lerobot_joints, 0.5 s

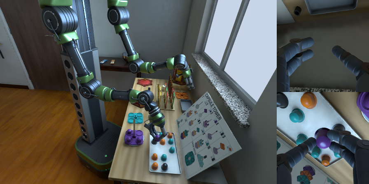R joints -12 11 90 -22 -56 -150, 623 -147 97, 14 -2 -99, -96 23 -14, 18, tips 0 -19 145, 12 16 146, -12 17 147. L joints 2 19 95 -44 -90 -80, 667 325 213, 49 9 -87, -17 99 0, 31, tips 0 24 146, 12 -23 147, -12 -23 147. Torso joints 644. Base. Camera 809 -675 722, -44 73 -53, 85 53 3
{"right_j1.pos": -12.0, "right_j2.pos": 10.7, "right_j3.pos": 89.6, "right_j4.pos": -21.7, "right_j5.pos": -56.4, "right_j6.pos": -149.7, "right_grip.pos": 14, "right_thumb_x.pos": 0.0, "right_thumb_y.pos": -19.0, "right_thumb_z.pos": 145.1, "right_index_x.pos": 11.5, "right_index_y.pos": 15.5, "right_index_z.pos": 146.2, "right_middle_x.pos": -11.5, "right_middle_y.pos": 17.0, "right_middle_z.pos": 146.9, "left_j1.pos": 1.7, "left_j2.pos": 18.9, "left_j3.pos": 94.8, "left_j4.pos": -43.8, "left_j5.pos": -90.1, "left_j6.pos": -80.2, "left_grip.pos": 24, "left_thumb_x.pos": 0.0, "left_thumb_y.pos": 24.5, "left_thumb_z.pos": 145.6, "left_index_x.pos": 11.5, "left_index_y.pos": -23.3, "left_index_z.pos": 146.7, "left_middle_x.pos": -11.5, "left_middle_y.pos": -23.3, "left_middle_z.pos": 146.7, "t1.pos": 644.3, "forward.pos": 0.0, "left.pos": 0.0, "turn_left.pos": 0.0}

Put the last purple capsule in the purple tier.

{"right_j1.pos": -19.8, "right_j2.pos": -5.8, "right_j3.pos": 108.1, "right_j4.pos": -27.8, "right_j5.pos": -62.2, "right_j6.pos": -141.6, "right_grip.pos": 3, "right_thumb_x.pos": 0.0, "right_thumb_y.pos": -15.8, "right_thumb_z.pos": 143.6, "right_index_x.pos": 11.5, "right_index_y.pos": 12.8, "right_index_z.pos": 145.3, "right_middle_x.pos": -11.5, "right_middle_y.pos": 12.3, "right_middle_z.pos": 145.6, "left_j1.pos": 1.7, "left_j2.pos": 19.0, "left_j3.pos": 94.6, "left_j4.pos": -43.8, "left_j5.pos": -90.0, "left_j6.pos": -80.2, "left_grip.pos": 25, "left_thumb_x.pos": 0.0, "left_thumb_y.pos": 24.7, "left_thumb_z.pos": 145.6, "left_index_x.pos": 11.5, "left_index_y.pos": -23.7, "left_index_z.pos": 147.0, "left_middle_x.pos": -11.5, "left_middle_y.pos": -23.7, "left_middle_z.pos": 147.0, "t1.pos": 644.3, "forward.pos": 0.1, "left.pos": 0.0, "turn_left.pos": 0.0}
